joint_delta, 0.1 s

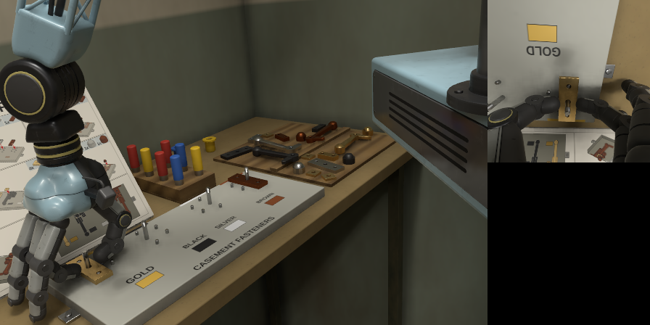R joints -72 51 3 101 -5 27 -58, 249 647 29, 1 2 -100, -71 70 1, 24, tips 0 -26 159, 30 95 175, 0 21 161, -30 98 175. Torso joints 621. Base. Camera -372 403 401, 94 -1 -35, -6 -99 -11

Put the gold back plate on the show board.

R500500500499500500500504t500499500i500509496m500503500r500508496 B500500500
